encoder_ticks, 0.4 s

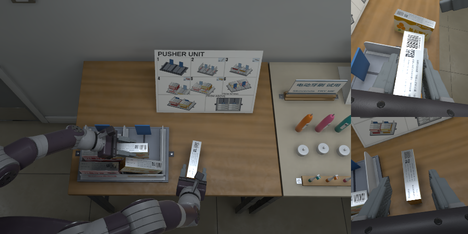R joints 66 8 65 88 104 45 24, 359 -486 998, 78 -8 -62, -11 -99 -1, 62. L joints -38 27 54 59 93 35 53, 421 -255 1017, 8 -79 -61, -100 -9 -1, 39. Torso joints 789. Base. Camera 47 -440 2254, 38 3 -92, 7 -100 0
2799,2138,2790,3052,3237,2558,2318,62,1618,2359,2667,2716,3107,2449,2647,39,789,0,0,2048

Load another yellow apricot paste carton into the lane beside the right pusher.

2800,2138,2790,3052,3236,2559,2318,62,1611,2391,2666,2694,3109,2454,2635,35,789,0,0,2048
